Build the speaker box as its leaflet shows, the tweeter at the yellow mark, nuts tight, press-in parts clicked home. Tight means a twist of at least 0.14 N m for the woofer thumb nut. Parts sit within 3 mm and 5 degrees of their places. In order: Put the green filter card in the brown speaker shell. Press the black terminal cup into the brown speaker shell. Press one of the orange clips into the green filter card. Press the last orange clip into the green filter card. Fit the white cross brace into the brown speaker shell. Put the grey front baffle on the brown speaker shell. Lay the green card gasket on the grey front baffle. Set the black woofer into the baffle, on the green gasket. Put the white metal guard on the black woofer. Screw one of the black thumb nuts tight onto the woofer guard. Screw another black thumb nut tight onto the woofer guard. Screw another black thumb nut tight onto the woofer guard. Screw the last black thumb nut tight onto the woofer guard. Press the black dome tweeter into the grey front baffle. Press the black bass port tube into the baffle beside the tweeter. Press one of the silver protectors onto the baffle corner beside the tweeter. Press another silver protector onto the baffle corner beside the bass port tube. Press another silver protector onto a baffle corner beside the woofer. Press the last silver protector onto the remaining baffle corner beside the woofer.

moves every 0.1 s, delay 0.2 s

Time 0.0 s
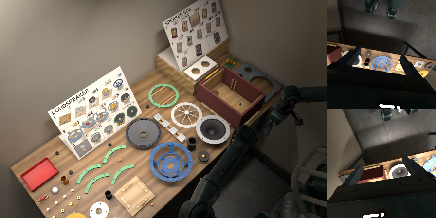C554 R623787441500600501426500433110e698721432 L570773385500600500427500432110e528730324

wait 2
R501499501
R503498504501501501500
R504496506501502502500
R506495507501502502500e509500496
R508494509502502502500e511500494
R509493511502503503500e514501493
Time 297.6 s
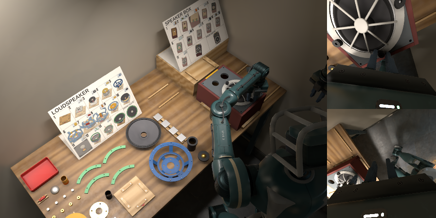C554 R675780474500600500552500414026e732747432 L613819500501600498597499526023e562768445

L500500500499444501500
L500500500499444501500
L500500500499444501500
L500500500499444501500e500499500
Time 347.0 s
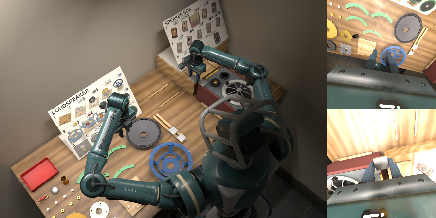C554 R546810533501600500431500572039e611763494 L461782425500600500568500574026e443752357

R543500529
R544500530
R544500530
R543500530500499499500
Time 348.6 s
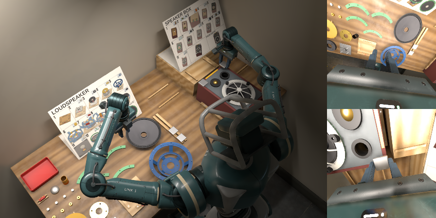C554 R586816560499600500431500572039e622767495 L461782425500600500568500574026e443752357

R499506500
R500502500
hold
hold
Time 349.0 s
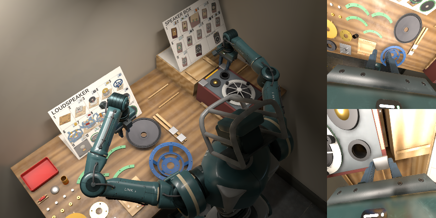C554 R586819560499600500431500573039e622768495 L461782425500600500568500574026e443752357

R500505500
R500510500
R500511500
R500514500
hold
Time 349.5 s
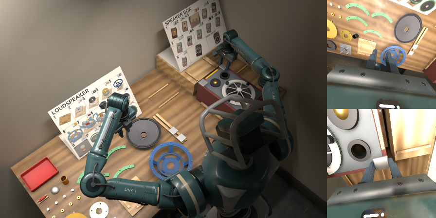C554 R586819560499600500431499573039e622769495 L461782425500600500568500574026e443752357

hold
R499508500
R499504500
R499500500
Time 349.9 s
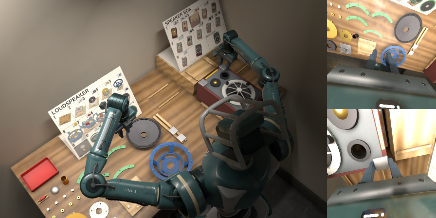C554 R586819560499600500431499573039e622769495 L461782425500600500568500574026e443752357

R499497500
R499496500
hold
hold
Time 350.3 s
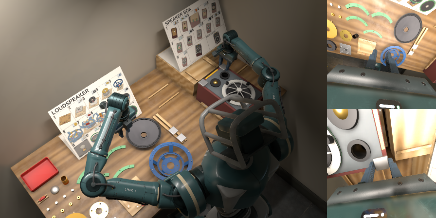C554 R586819560499600500431499573039e622769495 L461782426500600500568500574026e443752357

R499496500499500501510
R499496500499500501508
hold
hold
R500496500
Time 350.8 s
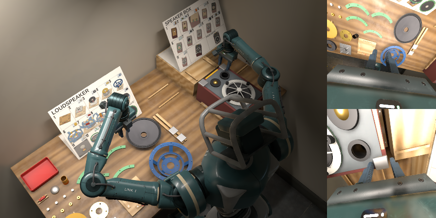C554 R586818560498600500431499573047e622768495 L461782425500600500568500574026e443752357

R500487500
R500478500
R500472500
R500473500
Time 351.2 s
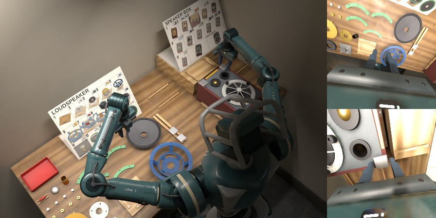C554 R586815560498600499431499573047e621766495 L461782425500600500568500574026e443752357

R500478500
R500486500
hold
hold
